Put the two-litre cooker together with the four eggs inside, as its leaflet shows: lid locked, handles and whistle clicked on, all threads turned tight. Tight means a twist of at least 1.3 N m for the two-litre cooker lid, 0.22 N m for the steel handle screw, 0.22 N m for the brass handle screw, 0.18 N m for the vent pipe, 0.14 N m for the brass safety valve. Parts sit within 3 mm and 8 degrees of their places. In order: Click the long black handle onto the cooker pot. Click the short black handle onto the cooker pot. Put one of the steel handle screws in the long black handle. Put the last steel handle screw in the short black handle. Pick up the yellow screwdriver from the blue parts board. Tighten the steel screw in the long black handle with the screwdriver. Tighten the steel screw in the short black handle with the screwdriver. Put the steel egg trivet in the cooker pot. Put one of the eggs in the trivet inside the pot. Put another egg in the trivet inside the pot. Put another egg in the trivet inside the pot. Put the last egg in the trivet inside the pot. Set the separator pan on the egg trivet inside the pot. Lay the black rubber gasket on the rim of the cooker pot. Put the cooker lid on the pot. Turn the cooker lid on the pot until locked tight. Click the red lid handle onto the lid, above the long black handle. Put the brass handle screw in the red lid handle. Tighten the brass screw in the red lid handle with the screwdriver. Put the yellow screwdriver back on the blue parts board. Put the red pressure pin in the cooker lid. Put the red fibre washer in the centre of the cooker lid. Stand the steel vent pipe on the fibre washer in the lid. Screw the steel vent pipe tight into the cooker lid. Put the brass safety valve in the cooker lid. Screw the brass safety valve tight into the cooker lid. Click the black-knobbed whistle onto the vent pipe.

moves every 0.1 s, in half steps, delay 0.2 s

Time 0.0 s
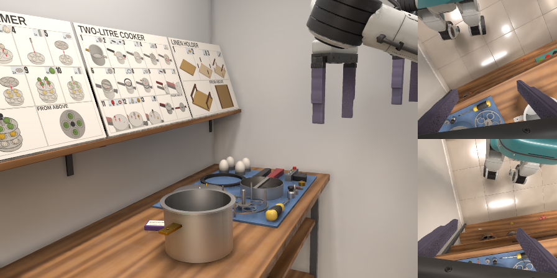C510 R636522508500600500429500430128e703466541 L570527460500600500429500430128e548479391

hold
B500500503
B501500510
B503500519
B505500529
B506500539
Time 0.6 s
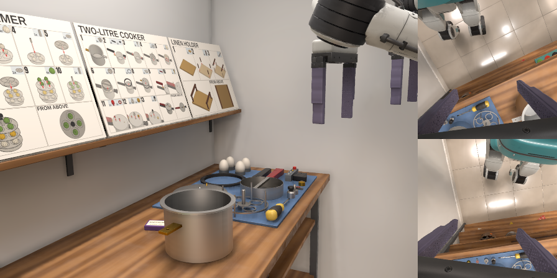C510 R634522507500600500430500429128e701466541 L569527458500600500430500428128e549479389

R498500498 L500500498 B507500548
B508501556
B509501562
L498500498 B510501568
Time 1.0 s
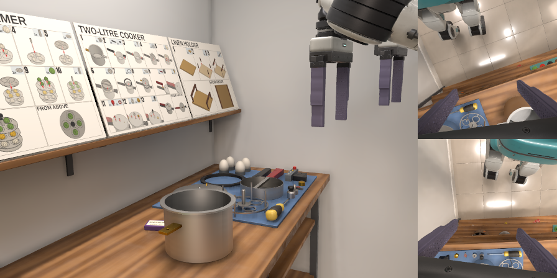C510 R622522504500600500440500420128e686466545 L563527446500600500440500420128e551479377

B510500573
B511500576
B511501579
B511501580
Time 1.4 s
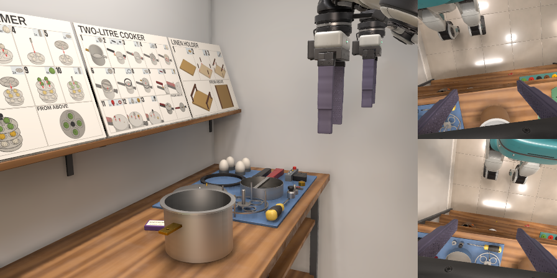C510 R602522494500600500458500409128e657466548 L557527425500600500458500409128e560479355

R498500498 B511501580
B512501579
B511501576
B510501572
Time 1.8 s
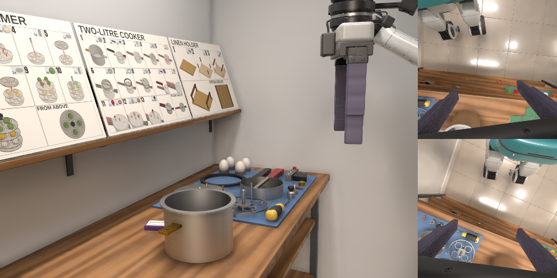C510 R583522477500600500481500402128e623466543 L556527400500600500481500402128e576479333

B510501567
B509500561
R500500502 B508500554
L500500502 B506500547
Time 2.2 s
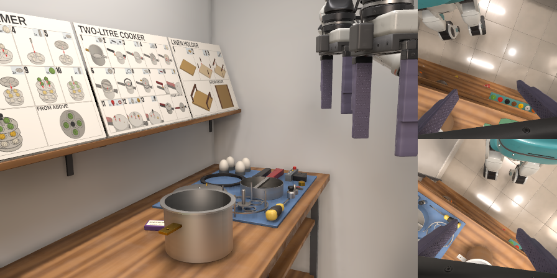C510 R570522459500600500502500400128e594466532 L560527378500600500503500400128e594479317

B505500538
B504500529
R500500502 B503500519
L498500502 B502500509
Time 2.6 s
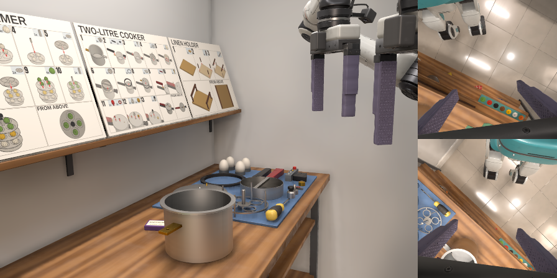C510 R564522447500600500516500401128e577466522 L565527365500600500516500401128e608479308

R500500502 B506500502
B516500500
B525500500
B525500500
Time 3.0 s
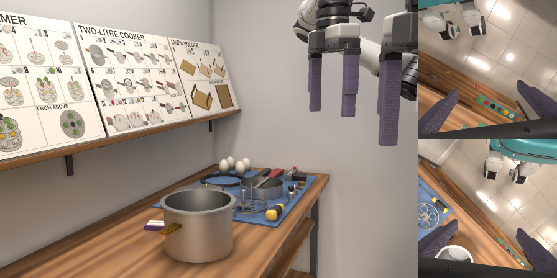C510 R562522445500600500518500402128e572466519 L565527363500600500519500402128e611479307

hold
hold
hold
hold
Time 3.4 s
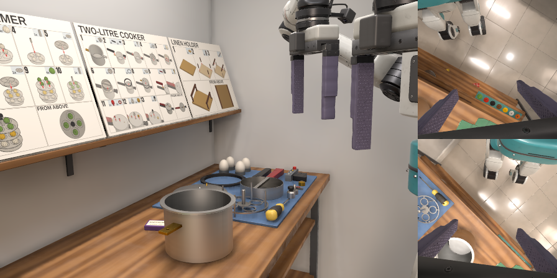C510 R553522443501600500518500402128e563466517 L556527362501600500519500402128e602479305

hold
hold
hold
B501500499
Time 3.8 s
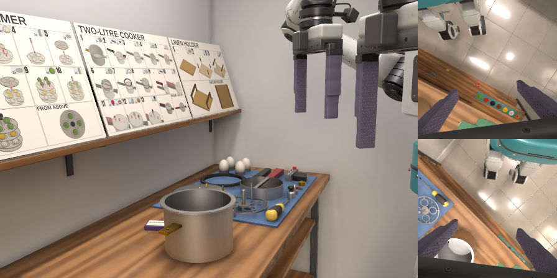C510 R554522444500600500518500402128e564466517 L557527362500600500519500402128e603479305

B506500492
B517500478
B530499462
L492502503 B541498448
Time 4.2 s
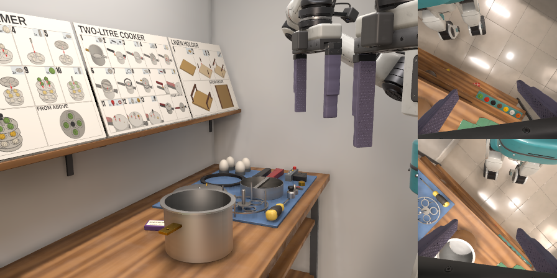C510 R553522445500600500517500401128e564466518 L555527363500600500517500401128e601479305

R494502503 B548497438
B552497432
B554497430
B553497432
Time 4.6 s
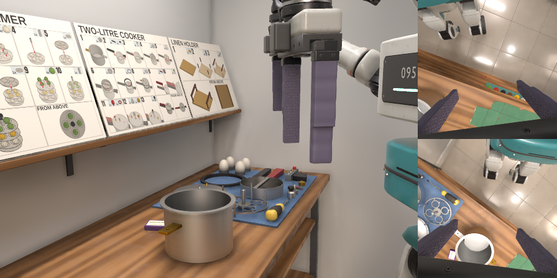C510 R539522458500600500500500400128e562466527 L527527377500600500500500400128e567479312

B548497438
B541497447
B531498459
B520499474
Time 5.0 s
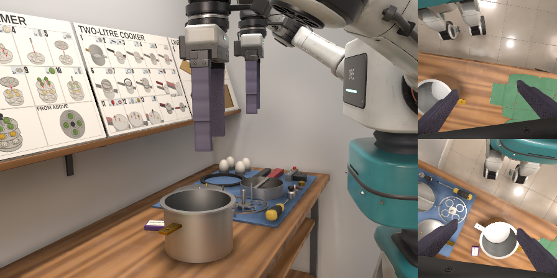C510 R524522477500600500480500402128e562466540 L496527400500600500481500402128e522479328

B508500489
R503498495 L503498495
hold
L502500498
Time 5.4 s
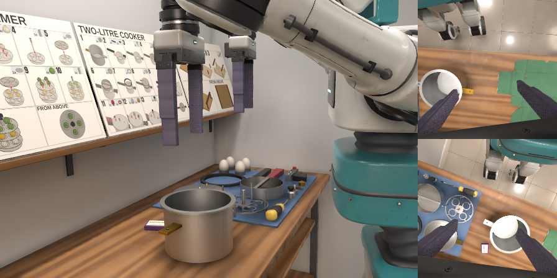C510 R521522484500600499474500404128e562467546 L488527409500600500474500403128e504479339

hold
hold
hold
hold
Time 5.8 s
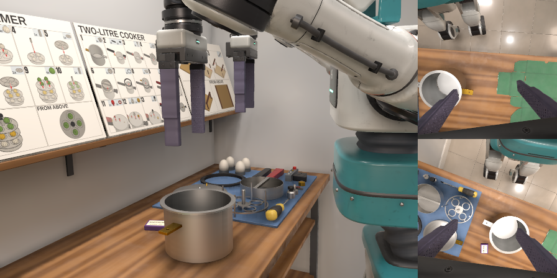C510 R521522484500600500474500403128e562466546 L489527408500600500474500403128e505479338

R502500498498502500500
R505502491496504499500
R507504481489508495500
R512506468483512492500e505504505
R517506459477516491500e509504509
R521504451472522488500e510508511
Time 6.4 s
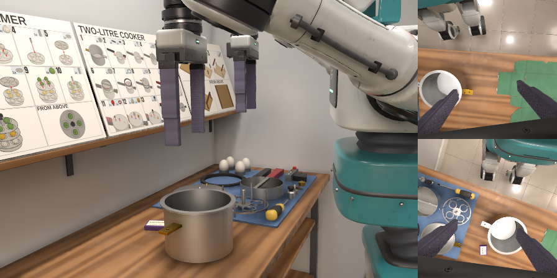C510 R522522481501600496471496404128e562467546 L489527409500600500474500403128e505479338

R524500440468528484500e510510513
R525492430463534479500e510512515
R526482424458540474500e512514516
R523472418455546468500e515516518
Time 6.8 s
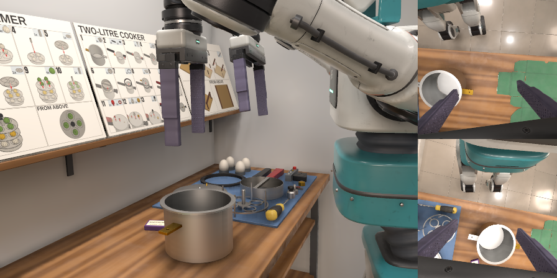C510 R527523471508597475455481413128e564468548 L489527409500600500474500403128e505479338

R517458417452550462500e517518518
R509444418449556455500e517520518
R495428422446562445500e519522522
R479418432445564437500e521524523
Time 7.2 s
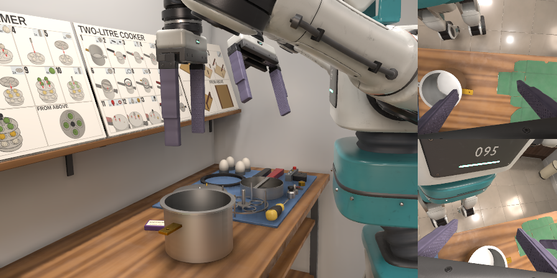C510 R531517453515580442424472442128e567471552 L489527409500600500474500403128e505479338

R459410449444568429500e523526523
R435406469441570421500e528528526
R414412494440572415500e527526522
R396424520439572410500e529528522
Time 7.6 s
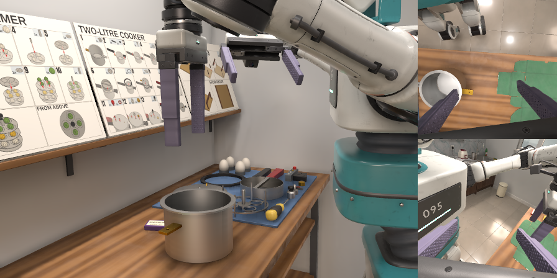C510 R527500439507544411400501493128e571475556 L489527409500600500474500403128e505479338

R381442547436572406500e529528520
R369468573436572406500e529526518
R366494597437572408500e528522516
R371522619439574411500
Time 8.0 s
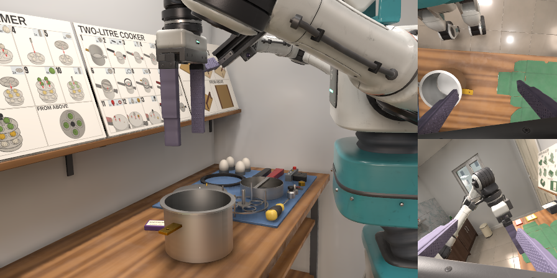C510 R505483442471507405432569526128e577481560 L489527409500600500474500403128e505479338

R385548635442574415500
R405570644447572421500
R426588650451572424500
R452598650458572429500
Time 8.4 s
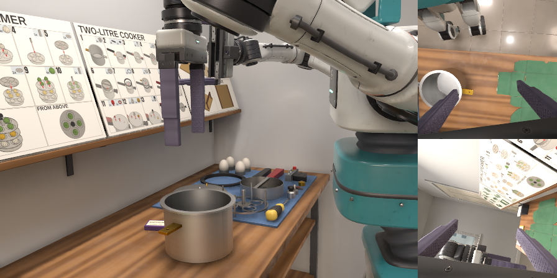C510 R478487467427504432503600502128e583485563 L489527409500600500474500403128e505479338

R481606642464568432500
R510608630469566434500
R534604614471562437500
R554600600475556439500
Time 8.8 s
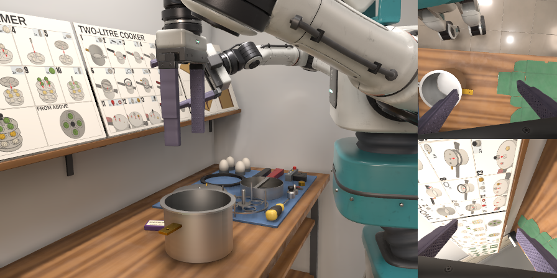C510 R467509498411534471544579457128e587486564 L489527409500600500474500403128e505479338

R572592583480552440500
R586582567482548442500
R592568552484542446500
R596556537487538447500
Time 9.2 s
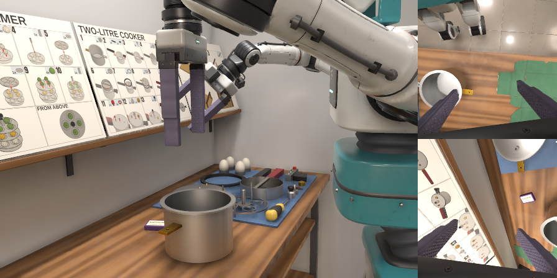C510 R479531520428569496547544423128e590486565 L489527409500600500474500403128e505479338

R597544527489534451500
R594532519490528455500
R586522512492524459500
R578512507495518464500
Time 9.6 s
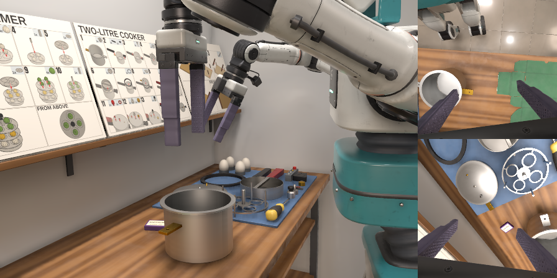C510 R500544529460592503534518407128e591487565 L489527409500600500474500403128e505479338

R567506503496514468500
R557502502496512474500
R545500502497510478500
R533498502498506484500
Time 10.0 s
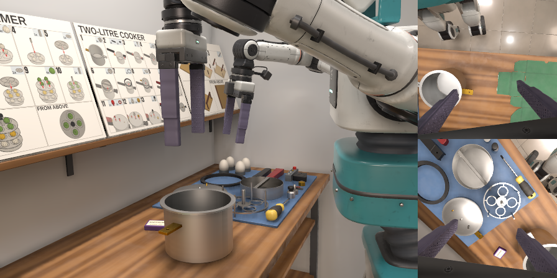C510 R518548531487599502522505403128e592487565 L489527409500600500474500403128e505479338

R520498499499504490500
R510500501499502494500
hold
hold
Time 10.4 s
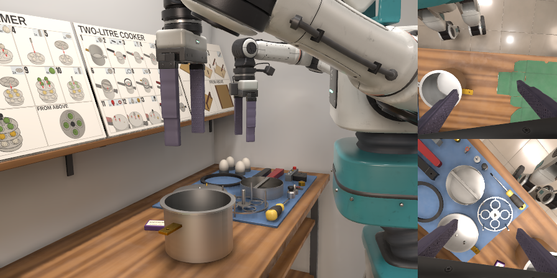C510 R525548531499600500517500401128e592487565 L489527409500600500474500403128e505479338

hold
R503506510500510500500 L498504486500498500460
R506514525500524500500 L496510470500494500460
R513528547500546500500 L493520448500488500460
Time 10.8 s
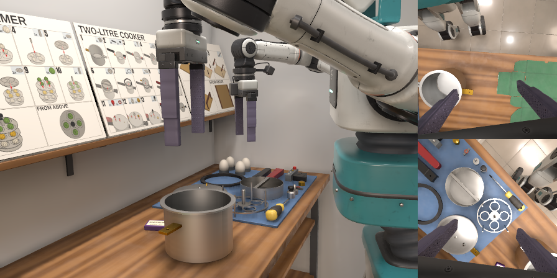C510 R526548531500600500516500401128e592487565 L489527409500600500474500403128e505479338

R518540568500566502460e546530508 L490528429500484500460
R522552586500582502460e553536507 L488532413500482500460
R525556595500590500460 L487534407500480500467
R528560599500594500500 L488534411498480500500
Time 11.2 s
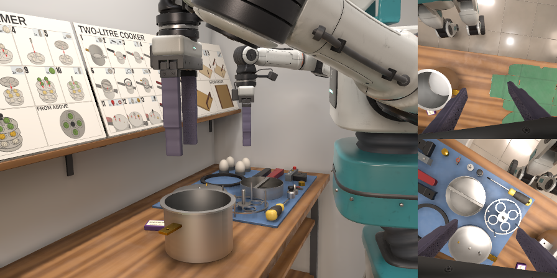C510 R528554541500600500484500401128e599492567 L487531398500600500482500402088e509484329

R526560601502596500500 L489530421498484500500
R526560601502596500460 L492522441498488500500
R526558601502596500460 L495514462498492500500
R526558601502596500473 L498506482
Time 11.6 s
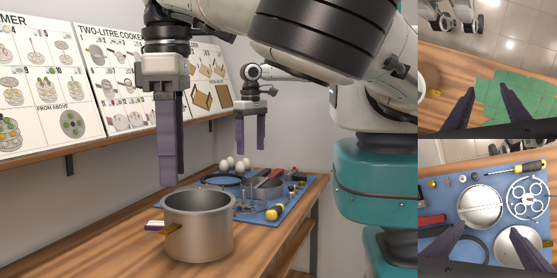C510 R534566562500600499423499436088e609501567 L484538379500600501496501400055e519492315

R524558600502594500500 L499502494500498500500
R523554592502586500500
R519546578502574502500
R514532555502552502500
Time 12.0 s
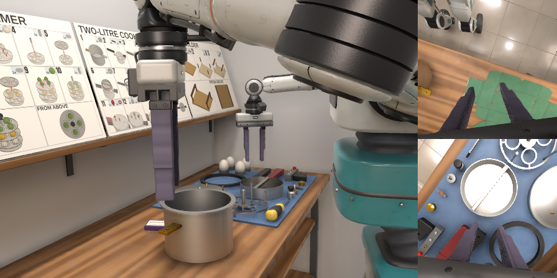C510 R540579584500600499400500503042e612504567 L484540374500600500500500400055e523494313

R506518531502530500500
R500508514502514500500
R499502504
hold
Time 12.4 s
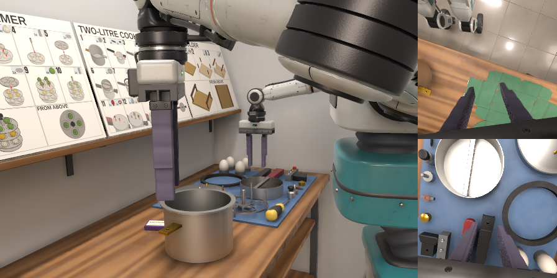C510 R543587597500600500410500544042e610504567 L484540374500600500500500400055e523494313

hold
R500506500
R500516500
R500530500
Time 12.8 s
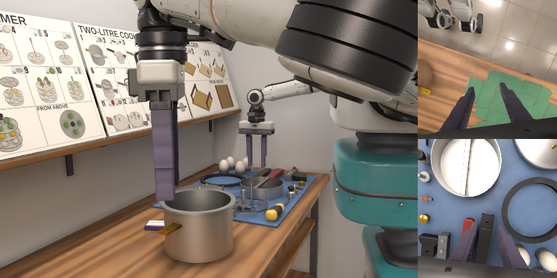C510 R543587597500600500411500545042e610504567 L484540374500600500500500400055e523494313

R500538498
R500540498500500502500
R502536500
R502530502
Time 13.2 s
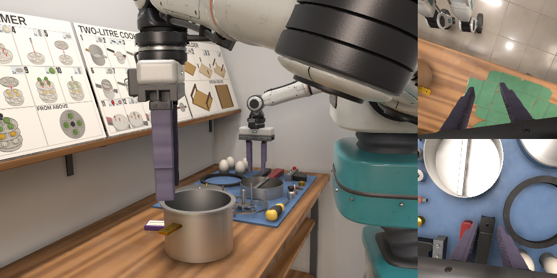C510 R543594597500600500411500545042e609504567 L484540374500600500500500400055e523494313

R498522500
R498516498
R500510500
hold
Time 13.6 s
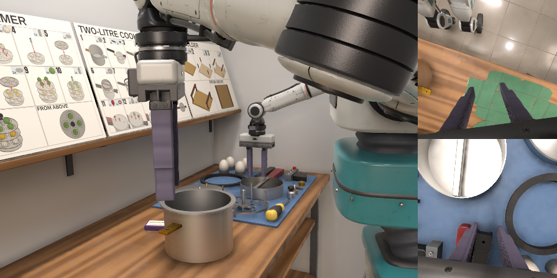C510 R543600597500600500411499545042e607505568 L484540374500600500500500400055e523494313

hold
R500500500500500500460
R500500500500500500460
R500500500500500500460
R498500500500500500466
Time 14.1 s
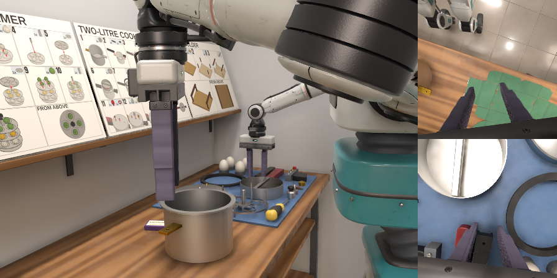C510 R543601597499600500411499545042e607505568 L484540374500600500500500400055e523494313

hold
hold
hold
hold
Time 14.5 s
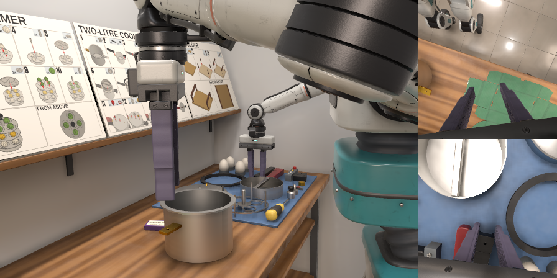C510 R543601597500600500411500546033e607505568 L484540374500600500500500400055e523494313

hold
R500490500
R500474500
R500450498
R499430492500496500500
R492422475500486500500
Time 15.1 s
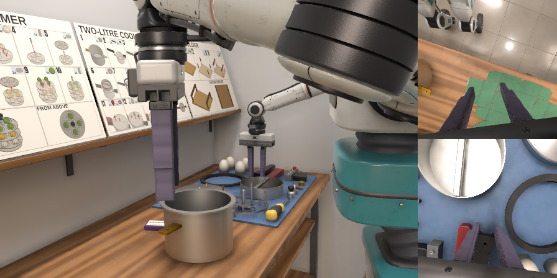C510 R543597597499600500411499545033e608505568 L484540374500600500500500400055e523494313

R483426452500474498500
R473442423500460498500
R466458398500446498500 L498500500
R462470386500440500500
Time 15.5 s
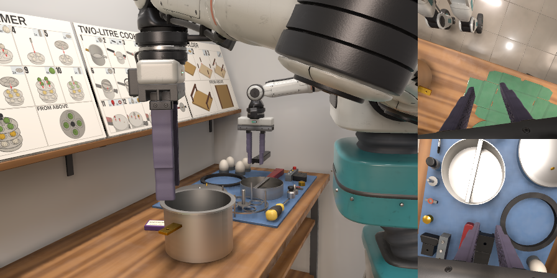C510 R540581589499600501405499532033e612505567 L484540374500600500500500400055e523494313

R459474380498438500500
R459476378498436498500
R459476378500436498500
R457476379500436500500e433472499
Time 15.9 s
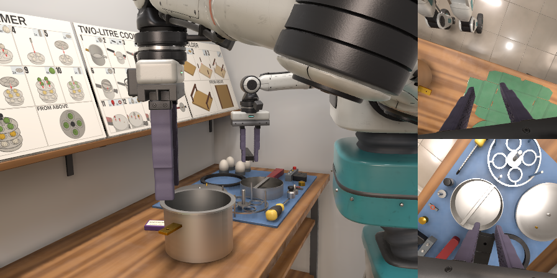C510 R532574565499600501401499487033e609503567 L483540374500600500500500400055e522494313

R457474379498436500500e427470496
R459474378498436500500e418468489
R459478378498436500500e411466482
R459482378500436500500
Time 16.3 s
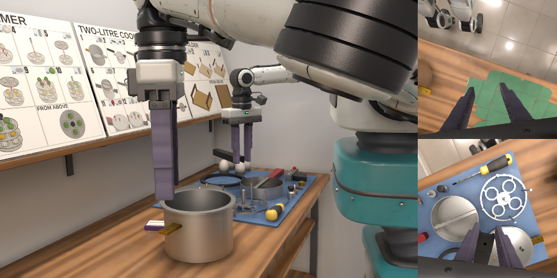C510 R523569538500600501418500442033e595497567 L483540374500600500500500400055e522494313

R457488379500436500500
R457494379498436500500
R457498379498436500500e397480444
R459498376500436502500e400482435
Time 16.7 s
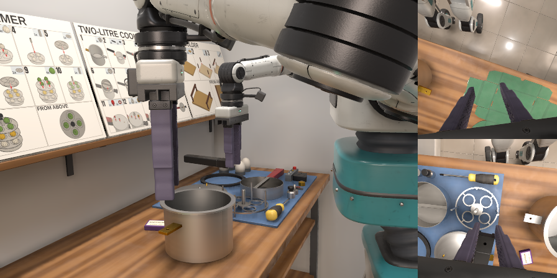C510 R514566512500600501456501410033e573491562 L483540374500600500500500400055e522494313

R457498377500436502500e403490425
R457500379498436500500e410500420
R457500379498436500500e419502414
R455500379498436502500e426502405
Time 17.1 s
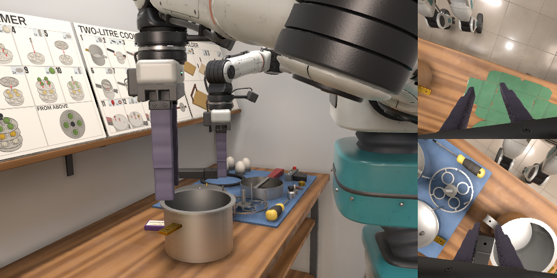C510 R505565485500600501504501400033e550487547 L483540374500600500500500400055e522494313

R455500377498436502500e433506398
R455498379498436502500e443510393
R457498381499436504500e453514391
R461500390499442504500e463518396
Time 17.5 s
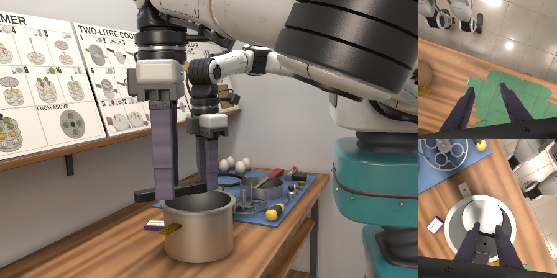C510 R496565458501600500551500414033e533488526 L483540374500600500500500400055e522493313

R465502406500450502500e477512406
R473502435498464502500
R481502462499480504500
R488502486498492502500
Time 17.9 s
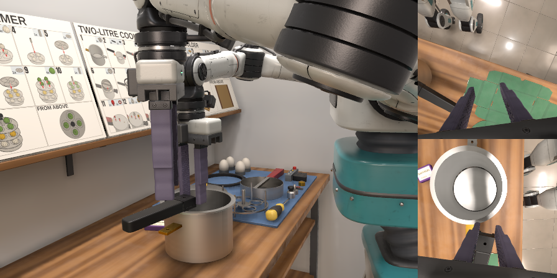C510 R488566435501600501581500442033e525492502 L483540374500600500500500400055e522494313

R495500497
hold
R498498502500500502500
hold
